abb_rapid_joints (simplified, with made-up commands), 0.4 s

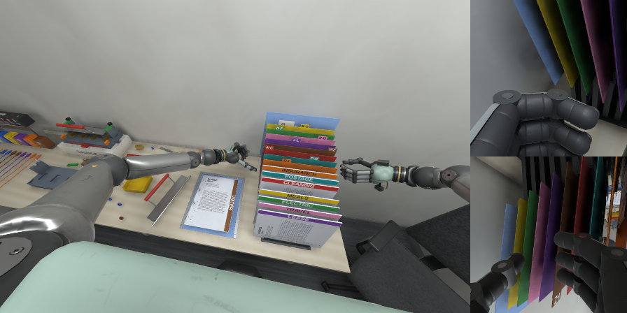R joints 58 67 -76 66 -39 52 -53, 607 -389 242, 37 81 -45, -91 42 1, 33, tips 0 -35 145, 23 15 145, 0 15 145, -23 15 145. L joints 56 37 -93 77 5 11 137, 680 33 173, 53 -78 -33, -84 -46 -28, 55, tips 0 94 133, 23 22 98, 0 22 98, -23 22 98. Torso joints 855. Base. Head 10 50. Camera 132 12 797, 63 11 -77, 17 -98 0
T_ROB_R: MoveAbsJ [57.7,67.1,-75.5,66.5,-38.9,52.2,-53.3], v10, fine, tool0;
T_ROB_R: g_MoveTo 32.6;
T_ROB_R: Set_thumb [0.0,-35.2,145.0];
T_ROB_R: Set_index [23.0,15.0,145.2];
T_ROB_R: Set_middle [0.0,15.2,145.1];
T_ROB_R: Set_ring [-23.0,15.1,145.2];
T_ROB_L: MoveAbsJ [56.4,37.4,-93.5,77.5,5.0,11.1,136.6], v10, fine, tool0;
T_ROB_L: g_MoveTo 54.9;
T_ROB_L: Set_thumb [0.0,94.4,133.1];
T_ROB_L: Set_index [23.0,21.6,97.6];
T_ROB_L: Set_middle [0.0,21.7,97.8];
T_ROB_L: Set_ring [-23.0,21.7,97.8];
Set_torso [855.2];
Set_base [0.0,0.0,0.0];
Set_head [10.1,50.0];

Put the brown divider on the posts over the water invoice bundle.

T_ROB_R: g_MoveTo 16.5;
T_ROB_R: Set_thumb [0.0,-42.5,144.6];
T_ROB_R: Set_index [23.0,-9.7,131.9];
T_ROB_R: Set_middle [0.0,-9.6,131.7];
T_ROB_R: Set_ring [-23.0,-9.7,131.9];
T_ROB_L: g_MoveTo 55.0;
T_ROB_L: Set_thumb [0.0,94.6,132.9];
T_ROB_L: Set_index [23.0,21.6,98.1];
T_ROB_L: Set_middle [0.0,21.7,98.3];
T_ROB_L: Set_ring [-23.0,21.7,98.3];
